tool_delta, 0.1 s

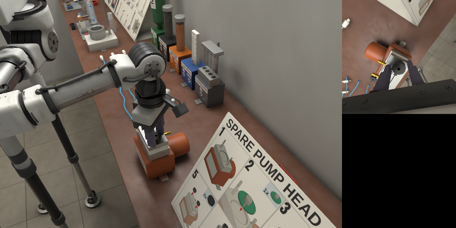R -67 514 503, -1 100 1, -41 1 -91, 38. Base. Camera 662, -4 66 75, 100 5 0

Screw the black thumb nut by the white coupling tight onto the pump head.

R500500500500501468484 B500500500
